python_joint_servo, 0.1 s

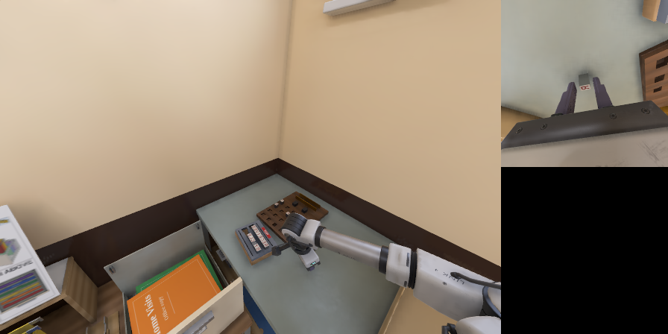R joints 58 98 -103 128 -110 86 -57, 664 -37 829, 22 -29 -93, 78 63 -1, 32. Torso joints 610. Base. Camera 255 32 1428, 82 30 -49, 35 -94 0
arm.servo_j([1.010, 1.715, -1.802, 2.233, -1.914, 1.506, -0.987])
arm.gripper.move(0.032)
torso.move(0.610)
base.move(0.000, 0.000, 0.000)

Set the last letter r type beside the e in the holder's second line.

arm.servo_j([1.065, 1.686, -1.753, 2.170, -1.784, 1.455, -1.121])
